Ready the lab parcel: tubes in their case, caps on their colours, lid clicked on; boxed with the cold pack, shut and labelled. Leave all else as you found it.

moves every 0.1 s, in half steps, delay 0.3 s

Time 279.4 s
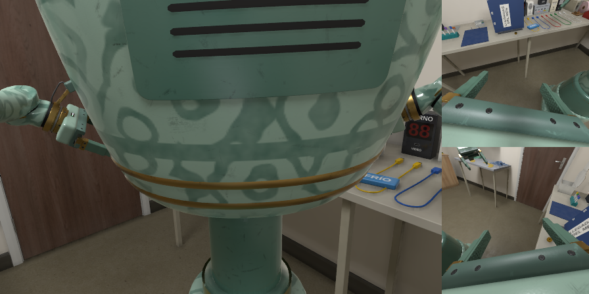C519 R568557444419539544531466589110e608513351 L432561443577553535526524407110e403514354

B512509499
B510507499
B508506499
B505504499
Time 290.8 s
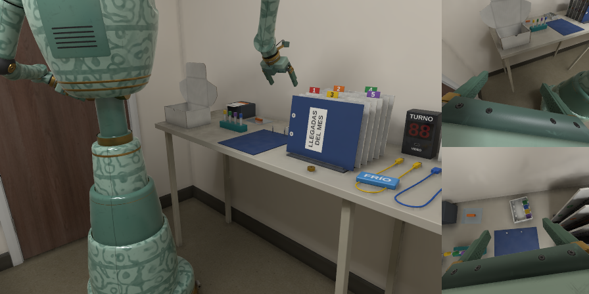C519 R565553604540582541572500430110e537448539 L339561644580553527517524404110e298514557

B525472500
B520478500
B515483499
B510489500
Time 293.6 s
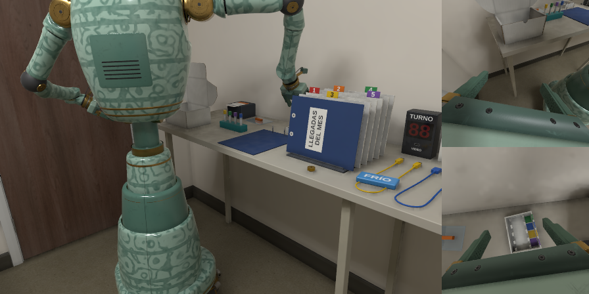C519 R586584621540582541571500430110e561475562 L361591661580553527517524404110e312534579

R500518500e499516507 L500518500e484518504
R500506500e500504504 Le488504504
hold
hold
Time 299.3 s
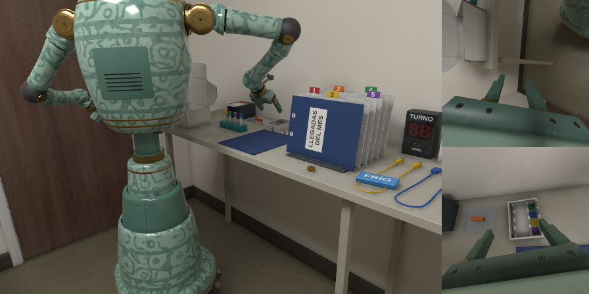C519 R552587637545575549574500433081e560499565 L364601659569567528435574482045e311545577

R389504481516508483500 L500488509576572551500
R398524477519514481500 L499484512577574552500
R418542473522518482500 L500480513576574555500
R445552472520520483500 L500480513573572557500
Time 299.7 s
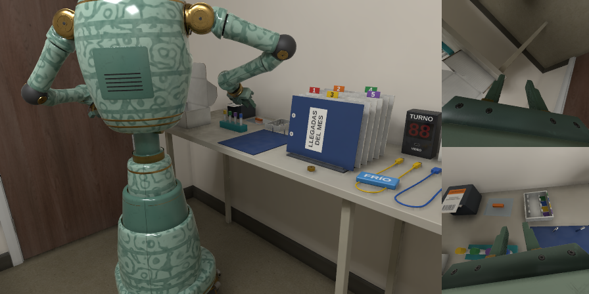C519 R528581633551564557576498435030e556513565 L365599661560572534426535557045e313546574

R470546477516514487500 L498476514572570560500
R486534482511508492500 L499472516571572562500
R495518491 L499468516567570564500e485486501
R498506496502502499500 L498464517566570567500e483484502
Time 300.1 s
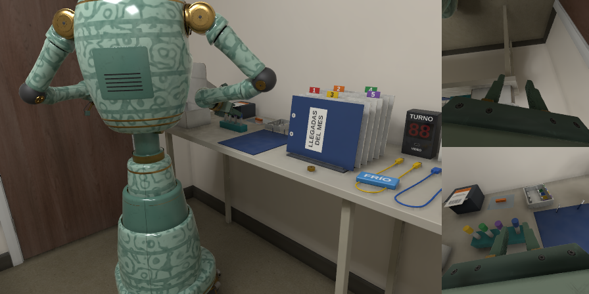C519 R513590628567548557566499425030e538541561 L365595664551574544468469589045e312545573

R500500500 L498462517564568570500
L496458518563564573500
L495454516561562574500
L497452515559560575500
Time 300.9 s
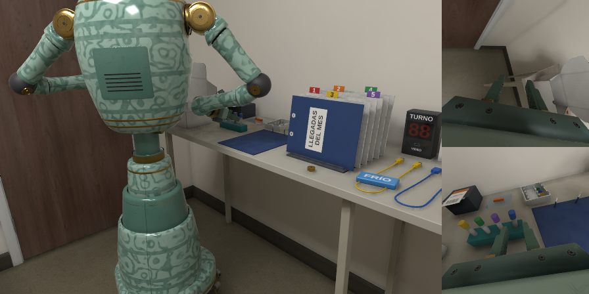C519 R512593626569544557564500423030e533546559 L364578671532563570588452503045e303536576

L499492503509508513500
hold
L500498500500500500500
hold
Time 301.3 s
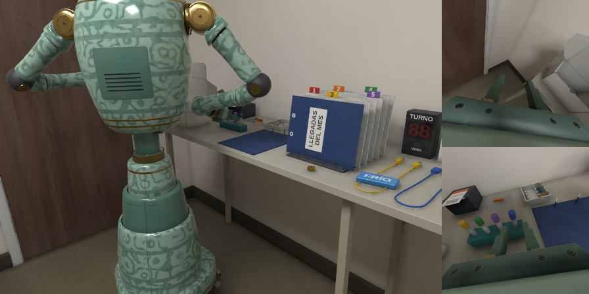C519 R512593626569544557564500423030e533546559 L363572673529558576596482477045e300532577

hold
R500498500498494496500
R502498499496486493500
R504496498495476487500
R504494498493468483500e538466521
R505494497494462488500
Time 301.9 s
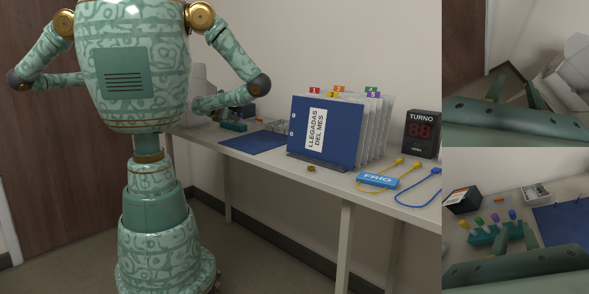C519 R512593626569544558565499424030e533545559 L363572673529558577596483477045e300532577

R507496496497462495500
R508498494499468507500
R508500494501480515500 L499500498
R506500495502490517500
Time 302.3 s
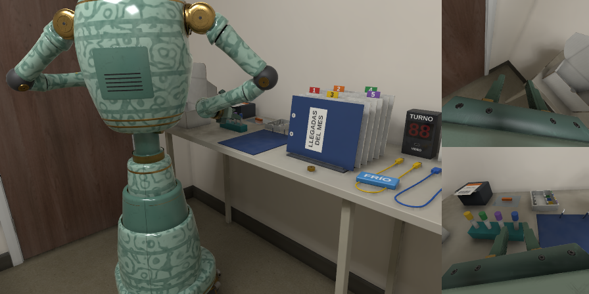C519 R512592626559540571580489440030e541538563 L363572673529558577596483477045e300532577

R504502498503496514500
R502502499502500508500
R500500500
hold
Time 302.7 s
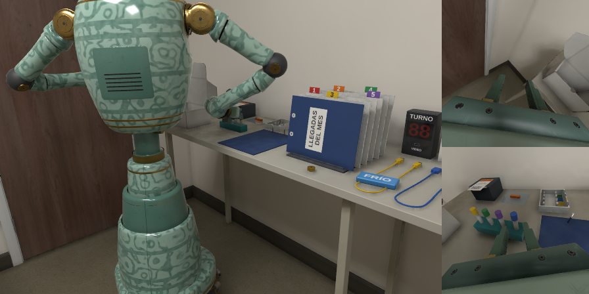C519 R514592624542543580589496455030e549528564 L363572673529558577596483477045e300532577

hold
hold
R503506505
R506512511
R510520520500498500500
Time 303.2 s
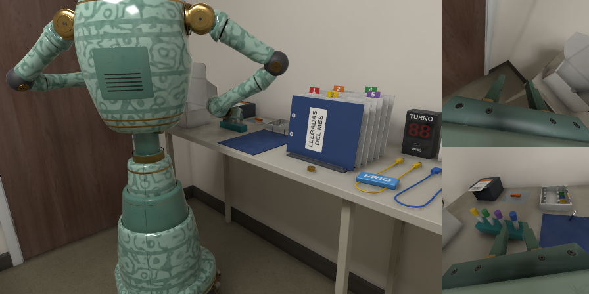C519 R514592625541544580589500455030e549527564 L363572673529558576596483477045e300532577

R513524525
R514526527
R513520525
R508512516
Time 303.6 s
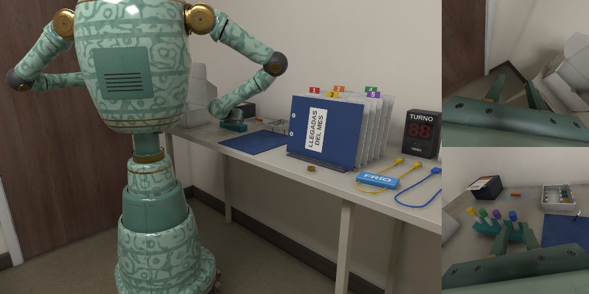C519 R516596628540544580589500455030e549528565 L363572673529558576596483477045e300532577

R505506509499498503470
R502502504
R500500500500500500500
hold
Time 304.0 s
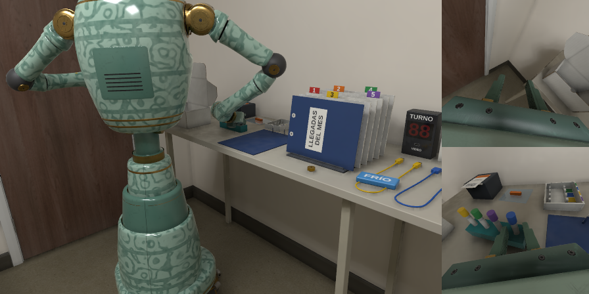C519 R518600632540544580590500455030e548529567 L363572673529558576596483477045e300532577

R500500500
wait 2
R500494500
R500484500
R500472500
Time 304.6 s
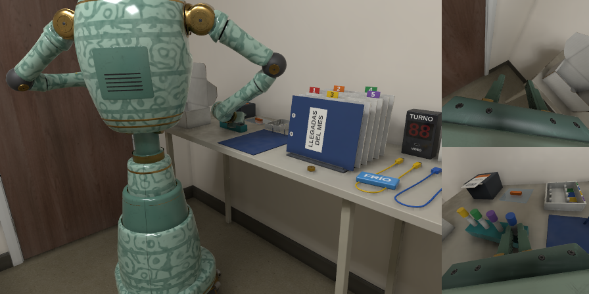C519 R518600632539544581590500456011e548529567 L363572673529558577596483477045e300532577

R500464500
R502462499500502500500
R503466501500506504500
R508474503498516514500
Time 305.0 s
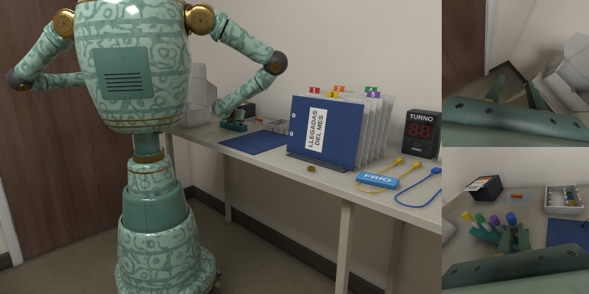C519 R518596632539544581590500456012e549527567 L363572673529558577596483477045e300532577

R515480503500530525500
R527480504498546539500e508484507
R534480505496558549500e513474511
R542482507493568556500
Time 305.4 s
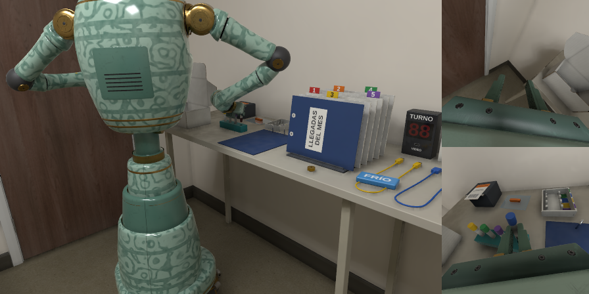C519 R519589633543548577585506448011e552523566 L363572673529558577596483477045e300532577

R548486506489570557500
R553490506488568558500
R558494508486566559500
R564500510486562559500
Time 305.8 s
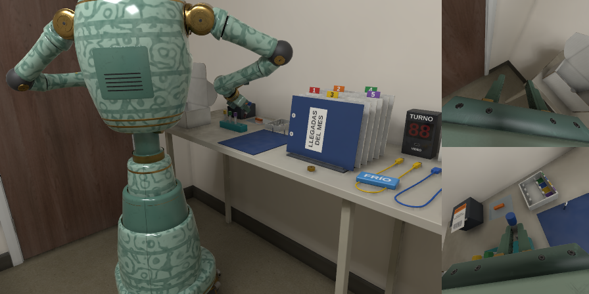C519 R527586634550569553548529417011e554518568 L363572673529558577596483477045e300532577

R569504511487560561500
R574512516492554563500
R578520520498552564500
R576532521506548563500
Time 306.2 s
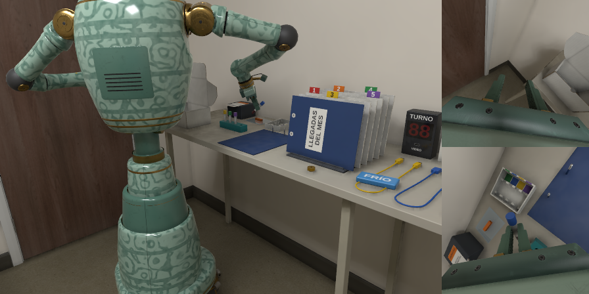C519 R540585636533591524491528404011e559505569 L363572673529558576596483477045e300532577

R576540524513546559500
R565544520518542552500
R551546516519536544500
R534540509513528534500
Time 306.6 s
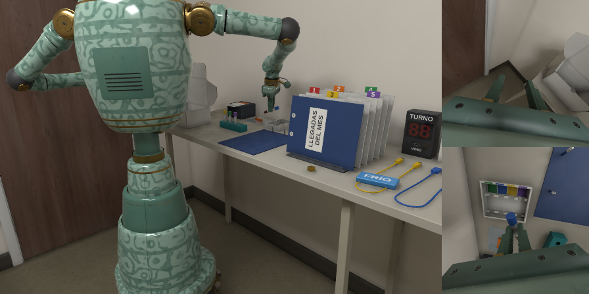C519 R557591641495598517447512416011e560499569 L363572673529558576596483477045e300532577

R515530503508518520500
R504516500503510510500
hold
hold
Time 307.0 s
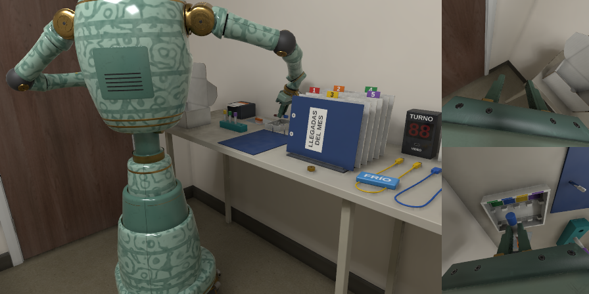C519 R567599645472591531427501432011e557510571 L363572673529558576596483477045e300532577

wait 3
R499502498
R501508497
R503514496
R504520498
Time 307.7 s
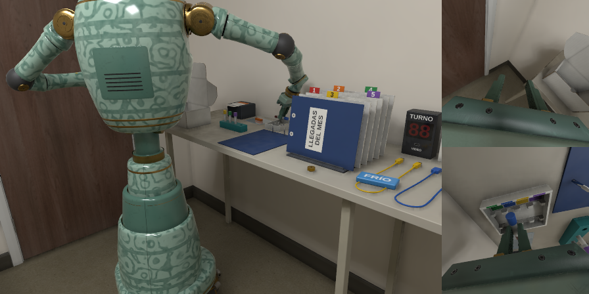C519 R568601644471590533425499434011e556512571 L363572673529558576596483477045e300532577

R504524498
R502526499
R502522499501500497500
R498522501
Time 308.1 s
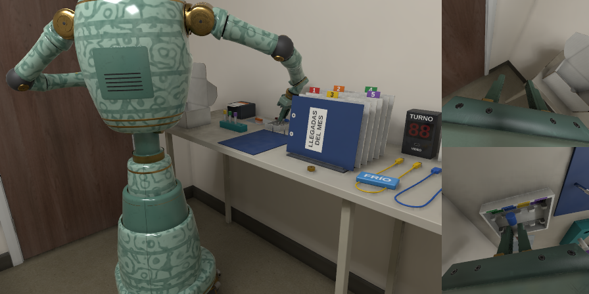C519 R568604644471590533425499434011e555515572 L363572673529558576596483477045e300532577

R499512498
R499508498500500500510
R501504497500500500505
R500502500
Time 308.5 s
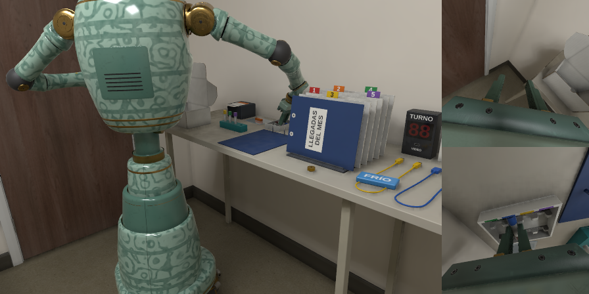C519 R568609644471590533425500434011e553519574 L363572673529558576596483477045e300532577

hold
hold
hold
hold
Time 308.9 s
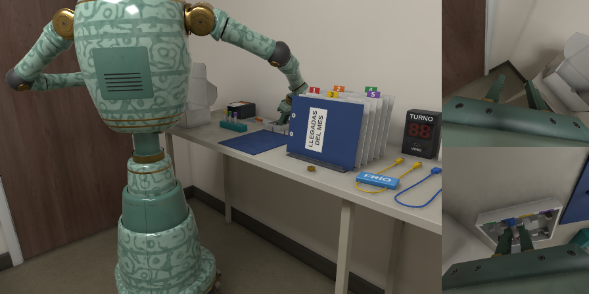C519 R568609644471590533425500434016e553519574 L363572673529558577596483477045e300532577

R500496500
R500488500
R500472500
R497462499501496497500
R494456497500488487500
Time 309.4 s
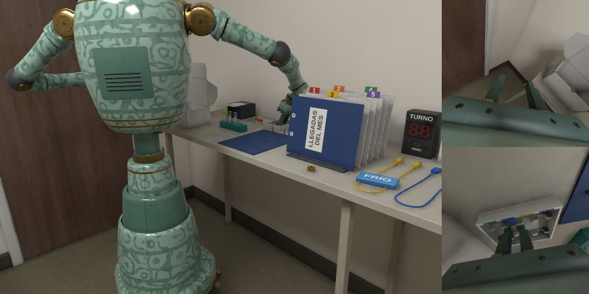C519 R568609644471590533425500434016e553519574 L363572673529558576596483477045e300532577

R485456492500478475500
R476460488502464461500
R467466484502452447500
R460470480503448440500
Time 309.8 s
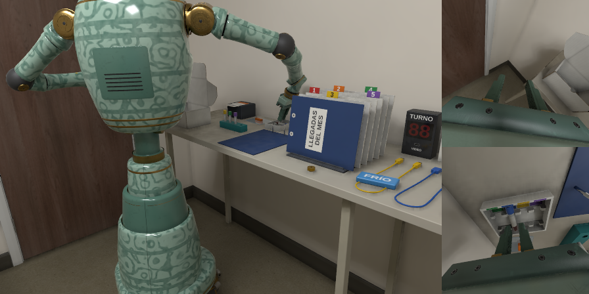C519 R567601643476592532429505430016e556512571 L363572673529558577596483477045e300532577

R455472478503446437500
R450474477502444436500
R444474475503444433514
R437476474506444434500
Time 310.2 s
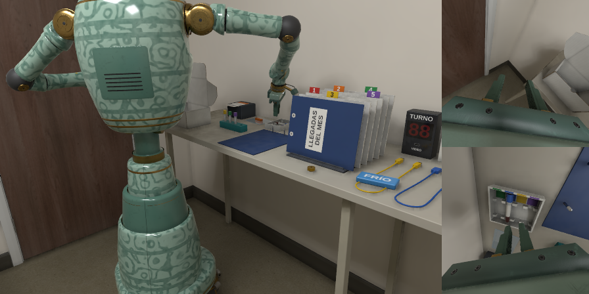C519 R560594640502595530463529411016e561497567 L363572673528558577596483477045e300532577

R426478471506444434500
R412486469508442433500
R401496470511442434500
R394506479510442436500
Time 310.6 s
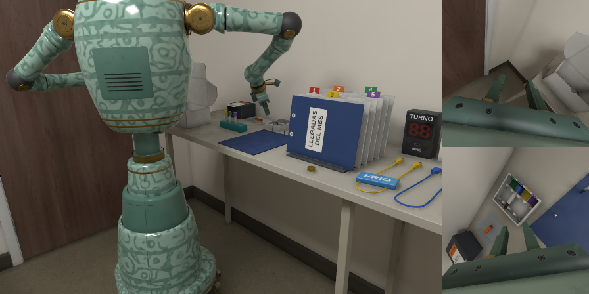C519 R547589634532585541519537409030e561494565 L363572673529558576596483477045e300532577

R389516486509444439500
R396522500510448445500
R410524513508454455500
R433522519506466468500e464556517
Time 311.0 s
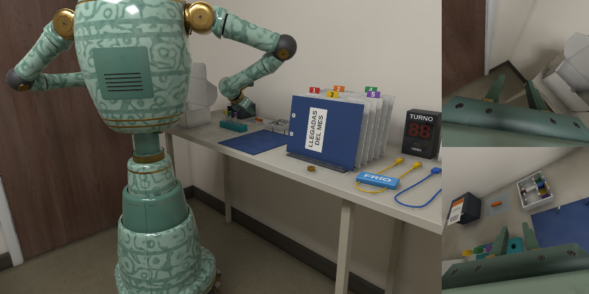C519 R526588628545562564568522430030e556513562 L363572673529558576596483477045e300532577

R459516517502478478500
R480508510
hold
R500500500500500500500
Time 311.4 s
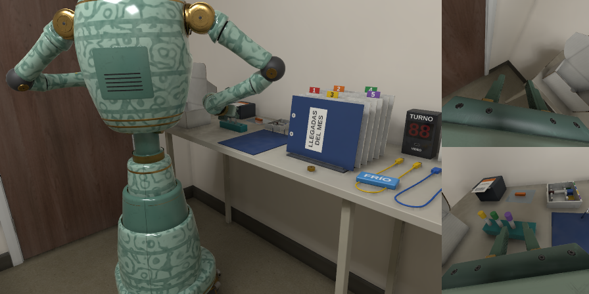C519 R509592631541545580589502454030e546532562 L363572673529558576596483477045e300532577

hold
hold
R505504504
R508512511
R514520522
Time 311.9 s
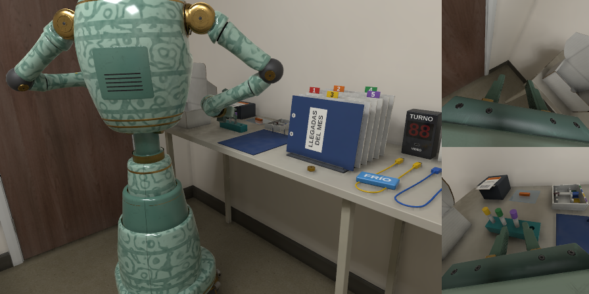C519 R507593632540544581590500456030e545534563 L363572673529558576596483477045e300532577

R517524529
R517522529
R513520525
R509512518
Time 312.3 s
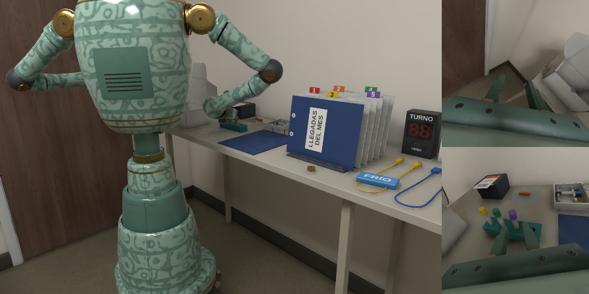C519 R509596635540544581590500456030e545534564 L363572673529558576596483477045e300532577

R506506511501500502470
hold
hold
hold
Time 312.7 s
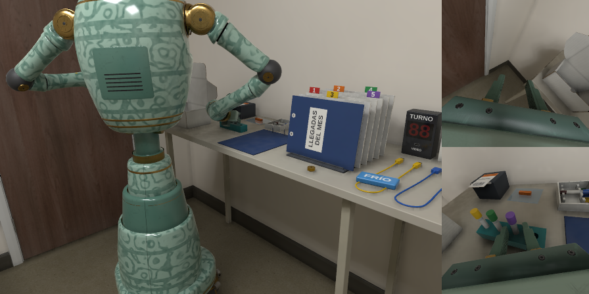C519 R512600640540544581590500456028e544535567 L363572673529558576596483477045e300532577

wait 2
R500494500
R500484500
R500472500
R500462500
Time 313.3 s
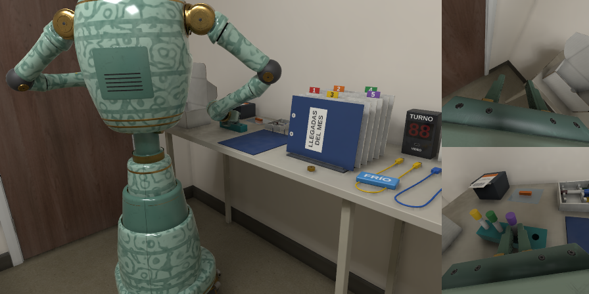C519 R512600640539544581590501456011e544535567 L363572673529558576596483477045e300532577

R502462499500502500500
R504466498500506504500
R510472497498516514500
R517478498498530526500
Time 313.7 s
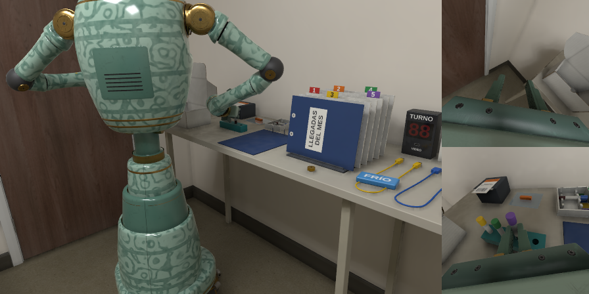C519 R512593640539544581590501456011e546533567 L363572673529558576596483477045e300532577

R528478497497546538500
R536476495494560548500
R543478491489566553500e513482502
R549484490487566557500e522466507
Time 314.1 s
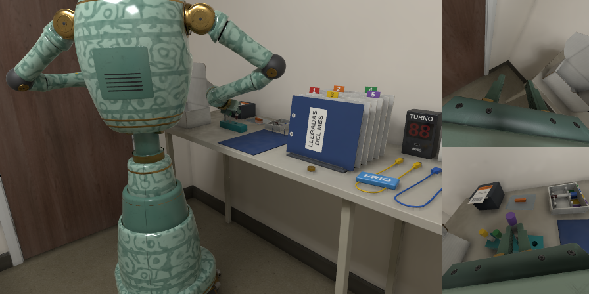C519 R515588640545551573580512442011e547530566 L363572673529558577596483477045e300532577

R558490490485564558500
R559498487484564560500
R562504488485562562500
R562510490489558565500
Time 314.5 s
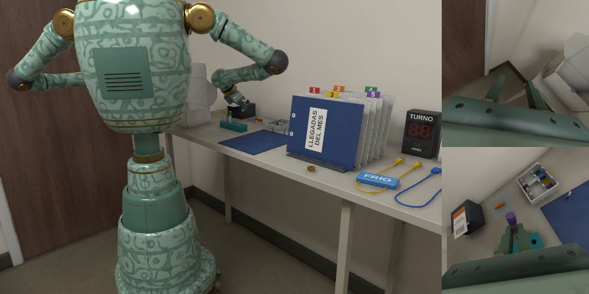C519 R525584638547576545536530412011e550526566 L363572673529558576596483477045e300532577

R563518492492556567500
R563524494497554567500
R564534498504554563500
R564540502511552560500
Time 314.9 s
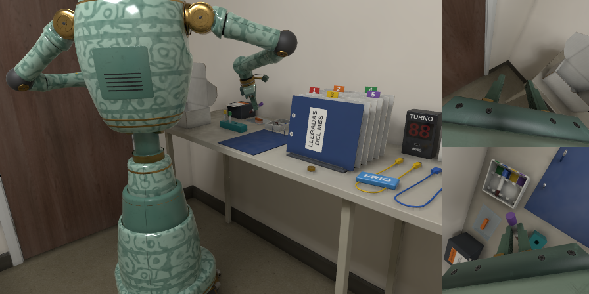C519 R537585636526594521488525404011e558510566 L363572673529558576596483477045e300532577

R558544503515548551500
R548546502515542542500
R531538499512528528500
R517526498508516516500
